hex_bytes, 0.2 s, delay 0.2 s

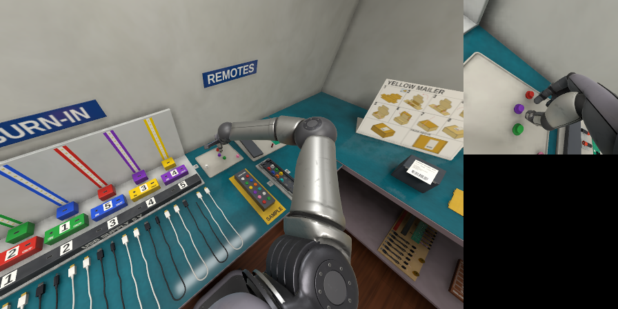R -59 535 537, 0 100 0, -32 0 95, 7, tips 12 25 104, 13 54 105, 5 36 62, -8 34 55. Base. Head -36 47. Camera 591, 0 73 68, 100 0 0

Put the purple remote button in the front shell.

800800800800800800E96800800800800800800800800800800800800800800800800800
